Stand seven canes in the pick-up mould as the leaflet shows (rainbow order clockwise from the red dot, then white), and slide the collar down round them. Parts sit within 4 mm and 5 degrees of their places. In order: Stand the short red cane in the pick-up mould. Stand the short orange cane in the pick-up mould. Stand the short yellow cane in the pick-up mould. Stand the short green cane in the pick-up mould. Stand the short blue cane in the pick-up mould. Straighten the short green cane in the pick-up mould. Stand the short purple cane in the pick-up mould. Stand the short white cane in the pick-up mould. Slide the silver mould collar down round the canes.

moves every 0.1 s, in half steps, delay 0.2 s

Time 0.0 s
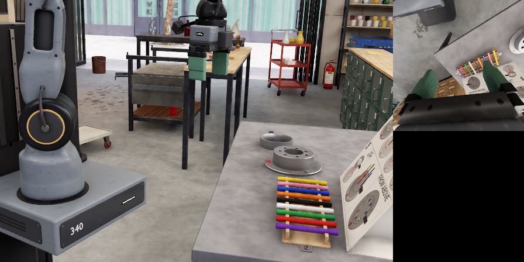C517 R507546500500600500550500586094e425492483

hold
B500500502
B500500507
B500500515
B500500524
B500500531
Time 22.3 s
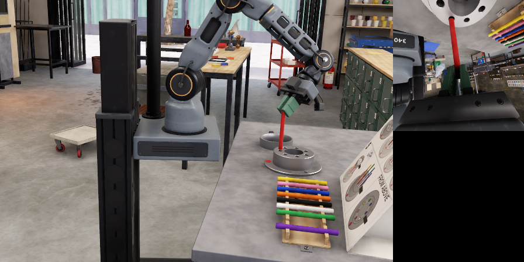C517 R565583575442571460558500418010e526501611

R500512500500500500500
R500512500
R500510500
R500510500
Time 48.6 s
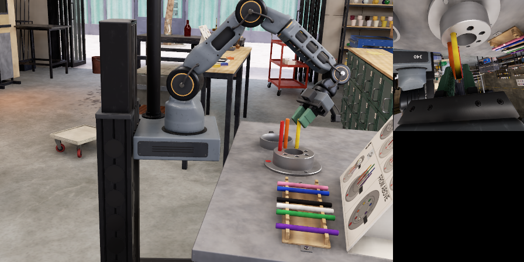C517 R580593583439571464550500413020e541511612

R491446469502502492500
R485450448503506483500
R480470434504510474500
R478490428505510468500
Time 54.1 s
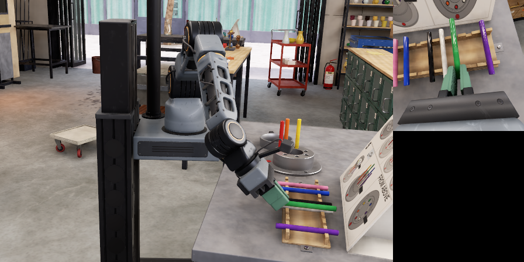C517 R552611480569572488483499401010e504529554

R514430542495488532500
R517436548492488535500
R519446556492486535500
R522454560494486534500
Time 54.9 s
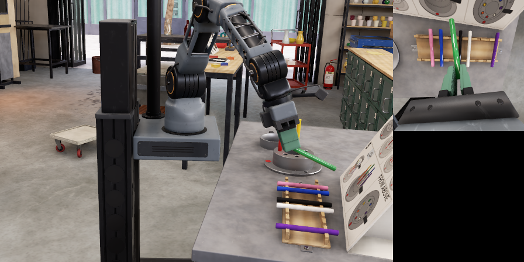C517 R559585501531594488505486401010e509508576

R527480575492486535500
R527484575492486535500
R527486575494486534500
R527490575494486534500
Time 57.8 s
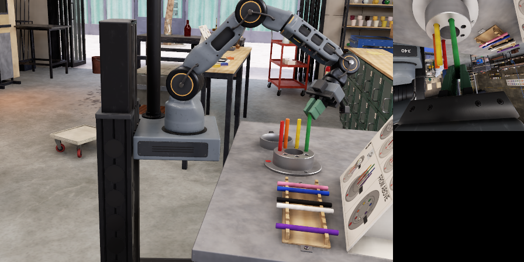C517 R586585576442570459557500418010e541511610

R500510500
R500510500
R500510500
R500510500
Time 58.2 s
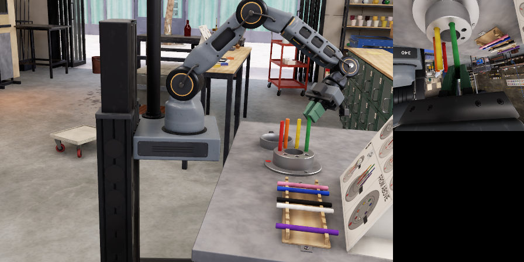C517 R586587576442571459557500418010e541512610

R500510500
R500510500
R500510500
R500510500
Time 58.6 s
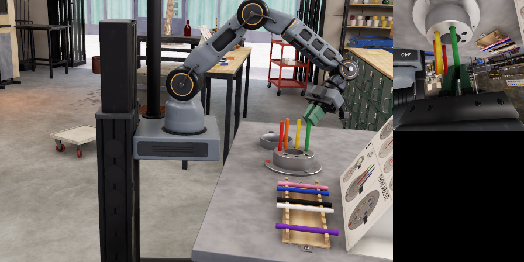C517 R586589576442571459557500418010e542513610

R500510500
R500510500
R500510500
R500510500
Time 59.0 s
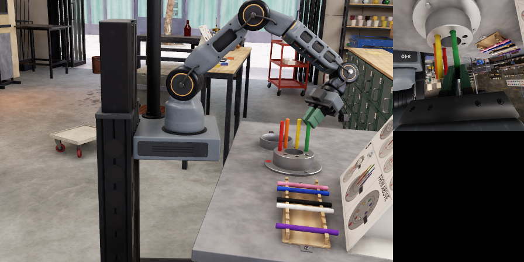C517 R586592576442571459557500418010e543514610

R500508500
hold
hold
R501500498
hold
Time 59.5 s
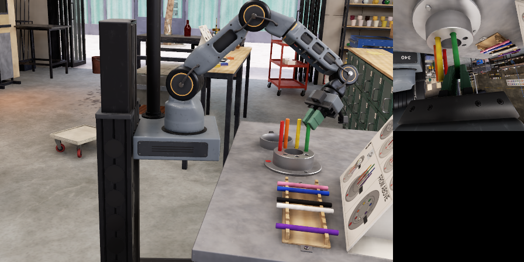C517 R586592576442570459557500418010e544514610

hold
hold
R500500500498500499510
hold
R500500500500500500500
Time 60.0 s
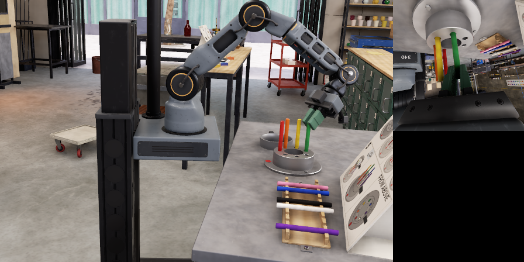C517 R586592576442570459557500418010e544514609

hold
hold
hold
hold
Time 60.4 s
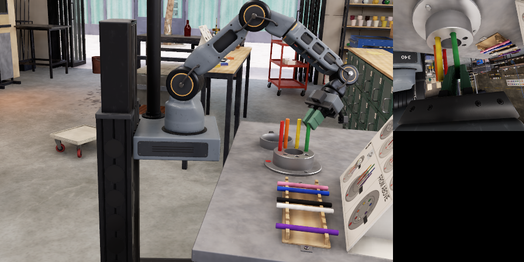C517 R586592576442570459557500418011e544514610

R500486500
R500468500501500498500
R495452490502502492500
R489446477505506484500
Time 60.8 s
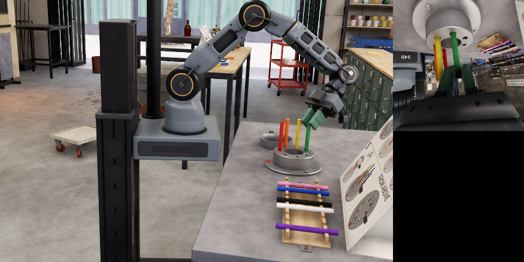C517 R586591576442570459557500418020e543514610

R483458466505510477500
R480478460506512471500
R478494456507512469500
R477504453508512467500
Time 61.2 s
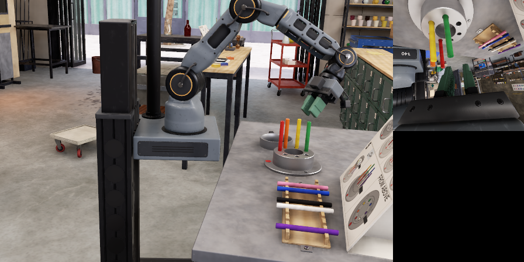C517 R583581571449578463554496416020e535507608

R479510454508512467500
R481512455506512466500
R479516457506514466500
R479518457508514467500
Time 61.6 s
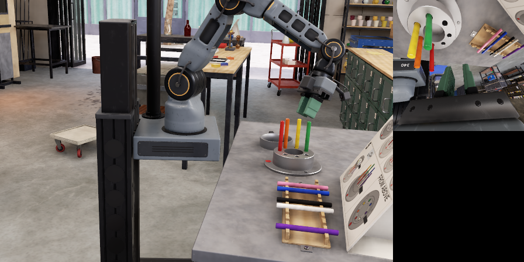C517 R579582562466590472543489411020e525502605

R479520457507512469500
R479520457507512469500
R481520458508512467500
R481522458506512466500
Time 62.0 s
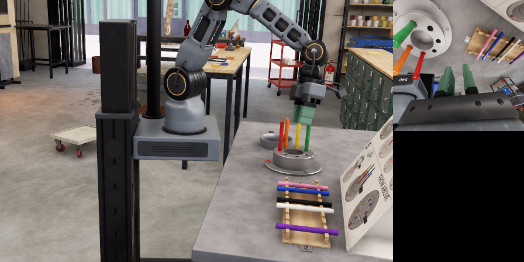C517 R574586552487597480531485406020e517499602

R481522458506512466500
R481522458508514467500
R481524458507514469500
R481524458505512468500
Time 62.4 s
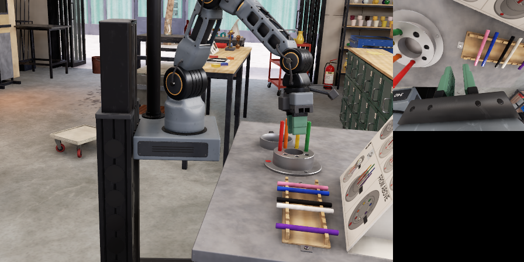C517 R570591543510598486518484403020e512498599

R480524460506512466500
R480526460507512469500
R482526461507512469500
R482526461508514467500
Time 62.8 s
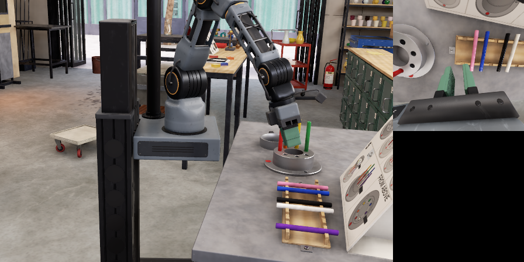C517 R566596533533594489505487401020e509499593

R481526458508514467500
R483528459507512469500
R483528459504512470500
R480530460505512473500
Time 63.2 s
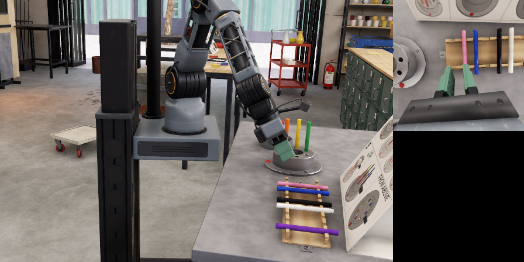C517 R562602524554584490492493401020e508502584

R481532462505508480500
R484534469502504489500
R491524480500502496500
hold
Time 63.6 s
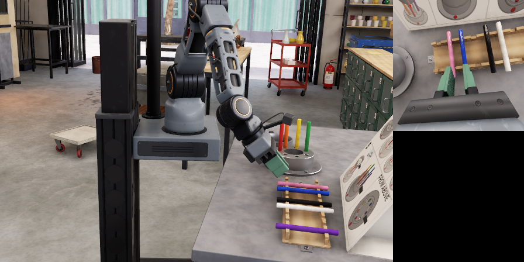C517 R558608515568572488483500401020e506509573

hold
hold
R504510500
R507522500
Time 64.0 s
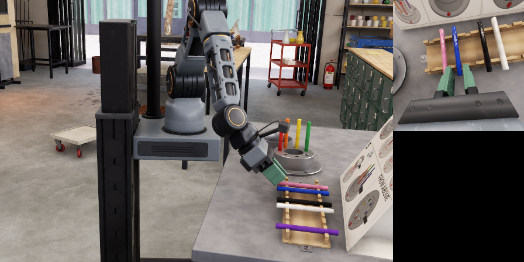C517 R556611513570571488483500402020e506511570

R507528500
R506526499
R503522499
R500516500
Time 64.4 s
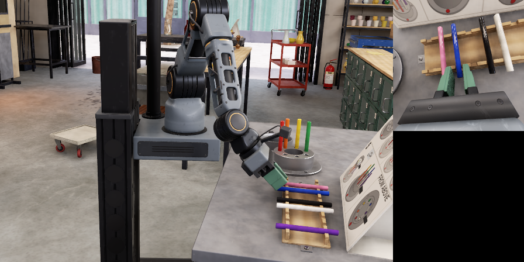C517 R558615513570571488483500402020e507513568

R500508500
hold
R500500500
R500500500500500500479
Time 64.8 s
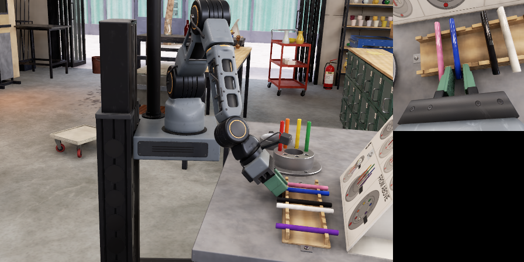C517 R558619513570571488483500402020e508516566

hold
hold
hold
hold
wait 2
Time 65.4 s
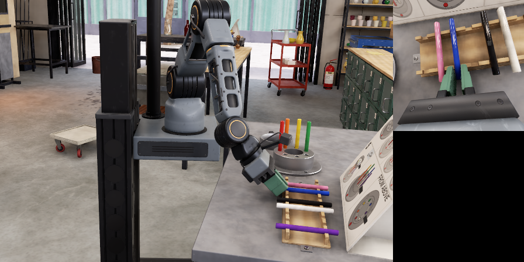C517 R558619512570571488483500402011e508516566

hold
R500496500
R503482499
R507464497499500502500
R512450496494494506500
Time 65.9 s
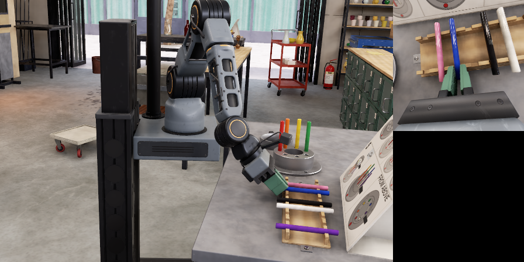C517 R558618512570571488483500402010e508515566

R517442496490488513500
R519446500486484519500
R519454507484480523500
R519460511483478525500
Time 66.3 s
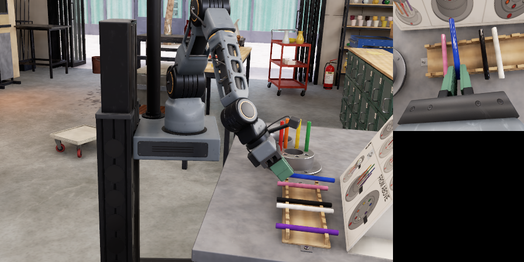C517 R561607512565575488489494401010e507510572

R519464511483478525500
R520466517483478525500
R520468521483478525500
R520468524483478525500
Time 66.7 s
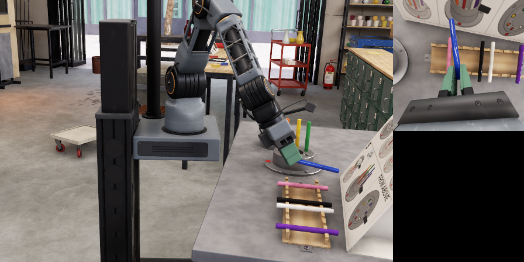C517 R565599515552584487507480402010e509505580

R522470525483478525500
R521474527483478525500
R522476530483478525500
R521480531483478525500
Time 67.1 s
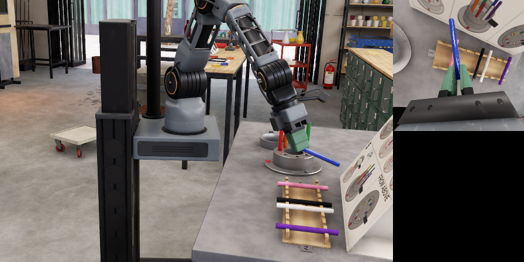C517 R569593519539590483525472407010e511502587

R522480532483478525500
R520482533483478525500
R519482535483478525500
R519484538483478525500
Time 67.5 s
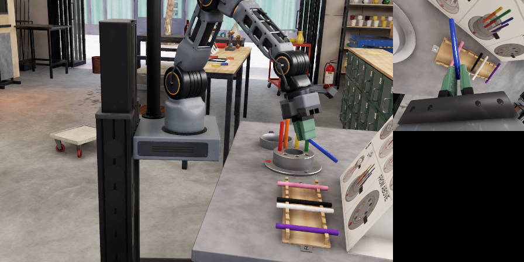C517 R574588527523594475548466419010e513500593

R519486538483478525500
R520488536483478525500
R517488537484478526500
R516490538484478526500
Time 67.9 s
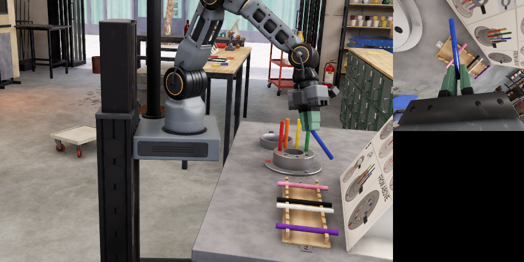C517 R578584535510593465567467433010e515499599

R518490539483478525500
R518492539482478526500
R515494540482478526500
R515494540483478525500
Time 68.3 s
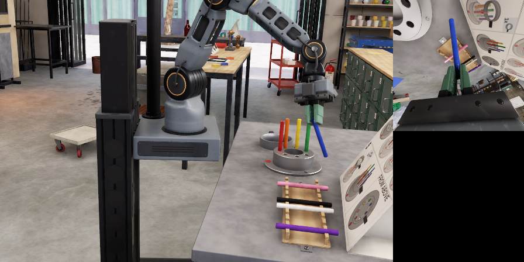C517 R581582542500589455581473448010e517499603

R514494542483478525500
R513496541483478525500
R510498541483478525500
R507500546485480521500
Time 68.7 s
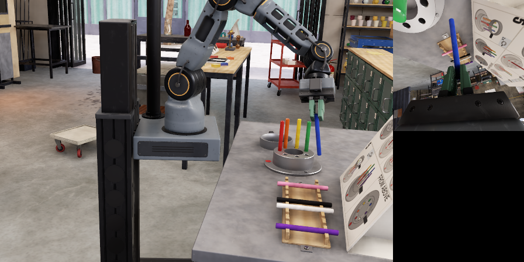C517 R585581552491580441594486467010e520499607

R505504550487484518500
R497508547492490514500
R490510539496496507500
R492506521499498502500
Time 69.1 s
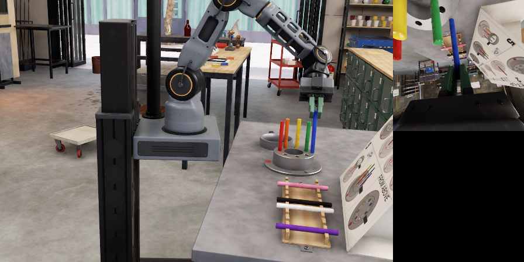C517 R586581562489572431598498482010e523500612

hold
hold
hold
hold
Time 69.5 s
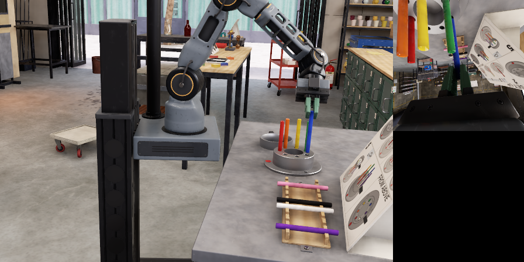C517 R585582566488571430599500483010e523499613

R498504499
R498506499
R498508499
R500510500
R500510500
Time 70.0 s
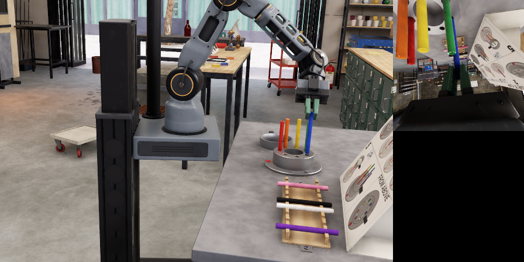C517 R585583566488571430599500483010e523499613

R499510502
R499512502500500500500
R500510500
R500510500
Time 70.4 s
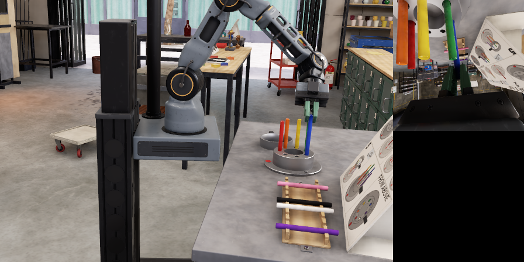C517 R585585566488571430599500483010e524500613

R500510500
R500510500
R500510500
R500510500
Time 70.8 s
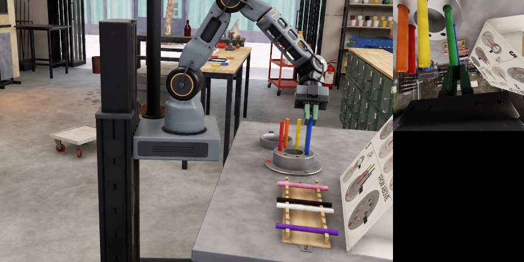C517 R585588566488571430599500483010e525501613

R500510500
R500510500
R500510500
R500510500
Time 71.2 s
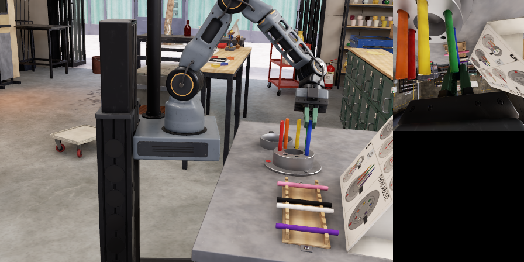C517 R585590566488571430599500483010e527501613

R500510500
R500510500
R500510500
hold
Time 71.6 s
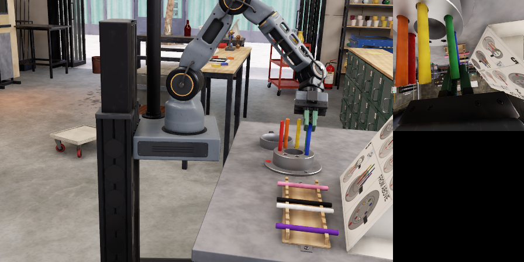C517 R585592566488571430599500483010e528502612

hold
R500500500
hold
hold
hold
R501500498500500500510
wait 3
